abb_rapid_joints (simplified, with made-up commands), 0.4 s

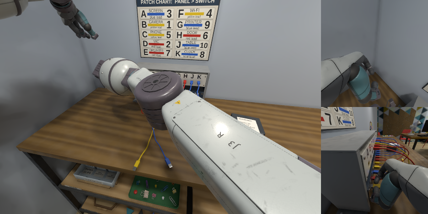R joints 126 -17 -108 23 -116 108 -18, 976 45 75, 48 -26 -84, -45 -89 2, 1, tips 21 42 133, 27 71 136, 9 56 78. L joints 155 42 -104 81 -109 69 -76, 976 257 382, 43 -37 -82, -65 -76 0, 14, tips 24 -34 133, 26 -83 135, 8 -54 93. Torso joints 288. Base. Head -5 34. Camera 262 -7 457, 83 -7 -56, -9 -100 0
T_ROB_R: MoveAbsJ [126.1,-17.3,-107.8,22.8,-116.1,107.7,-18.0], v10, fine, tool0;
T_ROB_R: g_MoveTo 0.7;
T_ROB_R: Set_thumb [21.2,42.4,132.9];
T_ROB_R: Set_index [26.9,71.0,136.3];
T_ROB_R: Set_middle [8.7,56.0,78.4];
T_ROB_L: MoveAbsJ [154.5,41.8,-103.7,81.2,-108.6,68.8,-75.8], v10, fine, tool0;
T_ROB_L: g_MoveTo 14.1;
T_ROB_L: Set_thumb [24.4,-33.8,133.4];
T_ROB_L: Set_index [25.6,-82.5,135.5];
T_ROB_L: Set_middle [8.3,-54.1,93.0];
Set_torso [288.4];
Set_base [0.0,0.0,0.0];
Set_head [-4.9,33.9];

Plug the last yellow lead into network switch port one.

T_ROB_R: MoveAbsJ [123.6,-23.0,-109.2,9.0,-117.4,103.4,-24.8], v150, fine, tool0;
T_ROB_R: g_MoveTo 0.0;
T_ROB_R: Set_thumb [26.7,63.7,121.2];
T_ROB_R: Set_index [31.1,49.5,122.1];
T_ROB_R: Set_middle [8.7,56.0,78.3];
T_ROB_L: MoveAbsJ [154.3,41.5,-103.7,80.7,-108.5,68.7,-76.0], v10, fine, tool0;
T_ROB_L: g_MoveTo 14.4;
T_ROB_L: Set_thumb [24.4,-33.1,133.4];
T_ROB_L: Set_index [25.7,-82.4,135.6];
T_ROB_L: Set_middle [8.3,-54.1,93.1];
Set_base [0.1,0.1,0.0];
